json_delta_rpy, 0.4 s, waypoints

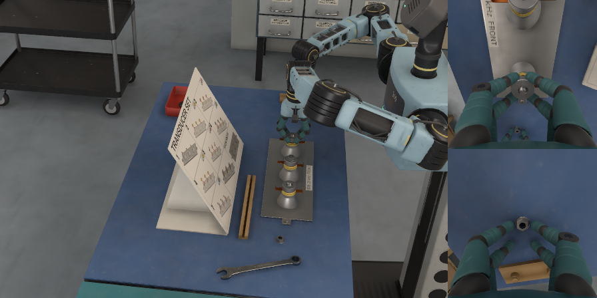R 325 -338 16, 0 0 -100, 95 -31 0, 25, tips 19 -20 131, 19 21 131, -19 21 131, -19 -21 131. L 369 -109 67, 0 0 -100, 99 -11 0, 8, tips 20 12 129, 19 -12 129, -19 -15 130, -19 15 130. Base. Camera 565 1517 1164, 1 -82 -58, -100 -2 2

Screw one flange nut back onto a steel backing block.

{"right": {"position": {"x": 0.1, "y": 0.2, "z": 0.2}, "grip": 0.00, "thumb": {"thumb_x": 0.0, "thumb_y": 7.2, "thumb_z": 0.0}, "index": {"index_x": 0.0, "index_y": -7.6, "index_z": -0.9}, "middle": {"middle_x": 0.0, "middle_y": -8.2, "middle_z": 0.0}, "ring": {"ring_x": 0.0, "ring_y": 8.2, "ring_z": 0.0}}, "left": {"position": {"x": 0.3, "y": 0.3, "z": 0.2}, "rotation": {"roll": -0.2, "pitch": 0.1, "yaw": 0.0}, "grip": 0.33, "thumb": {"thumb_x": -1.2, "thumb_y": 14.8, "thumb_z": 1.7}, "index": {"index_x": 0.0, "index_y": -15.5, "index_z": 1.6}, "middle": {"middle_x": 0.0, "middle_y": -11.6, "middle_z": 0.9}, "ring": {"ring_x": 0.0, "ring_y": 11.7, "ring_z": 0.9}}, "base": {"forward": 0.1, "left": 0.0, "turn_left": 0.0}}
